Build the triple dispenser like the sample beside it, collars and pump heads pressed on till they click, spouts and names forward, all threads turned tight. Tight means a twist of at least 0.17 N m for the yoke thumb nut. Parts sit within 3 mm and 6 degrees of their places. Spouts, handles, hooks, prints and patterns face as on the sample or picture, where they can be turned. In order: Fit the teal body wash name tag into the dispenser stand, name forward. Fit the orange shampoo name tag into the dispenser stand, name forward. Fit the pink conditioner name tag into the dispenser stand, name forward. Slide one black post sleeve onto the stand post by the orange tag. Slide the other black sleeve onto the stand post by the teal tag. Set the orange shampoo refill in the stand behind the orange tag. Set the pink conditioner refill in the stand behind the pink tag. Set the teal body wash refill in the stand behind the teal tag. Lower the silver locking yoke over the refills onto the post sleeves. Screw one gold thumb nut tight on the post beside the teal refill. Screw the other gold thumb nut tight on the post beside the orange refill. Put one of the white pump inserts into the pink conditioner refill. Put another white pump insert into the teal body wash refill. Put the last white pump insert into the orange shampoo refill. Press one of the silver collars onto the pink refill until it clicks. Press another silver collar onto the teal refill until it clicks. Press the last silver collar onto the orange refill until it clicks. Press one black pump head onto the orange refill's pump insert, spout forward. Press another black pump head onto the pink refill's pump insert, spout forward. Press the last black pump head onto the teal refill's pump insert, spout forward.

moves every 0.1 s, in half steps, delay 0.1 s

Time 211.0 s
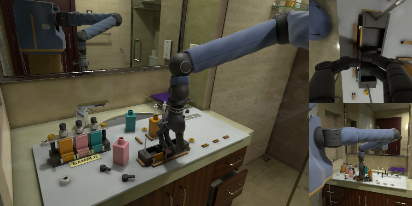C522 R522627433497600506444493583000t500487658i515508660m485509659e621499451

hold
hold
hold
R500500498497500496500
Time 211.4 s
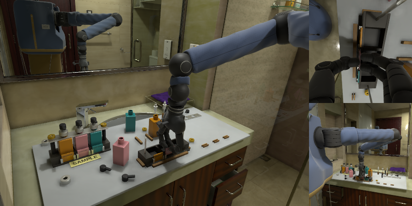C522 R522627433497600506444493583000t500487658i515508660m485509659e621499451

R500504498493500495500
R498506498493500495500
R500506500493500495500
hold
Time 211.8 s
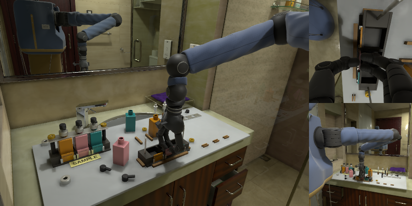C522 R522629433500600501444499583000t500487658i515508660m485509659e618500451

R500498498
hold
hold
Rt500503499i500497499m500497499
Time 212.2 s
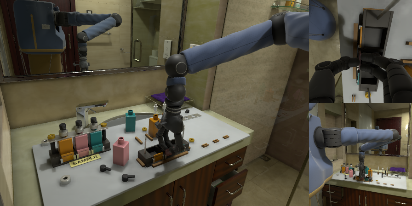C522 R522629433501600501444500583000t500487658i515508659m485509659e618500451

Rt500501500i500499500m500499500
Rt500498500i500501500m500501500
Rt500497500i500503500m500503500
Rt500496499i500504499m500504499
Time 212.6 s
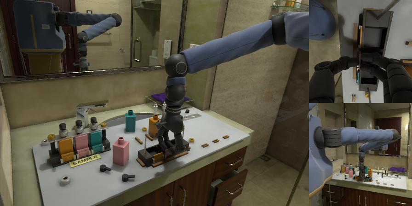C522 R522629433501600501444500583003t500485659i515510660m485510660e618500451

hold
Rt500499500i500504500m500503500
Rm500503501
hold
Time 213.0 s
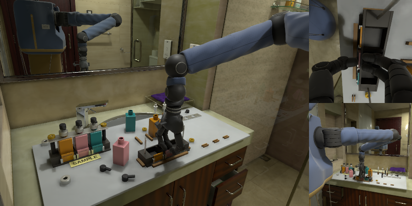C522 R522629433501600501444500583009t500482658i515514659m485514660e618500451

hold
hold
hold
hold
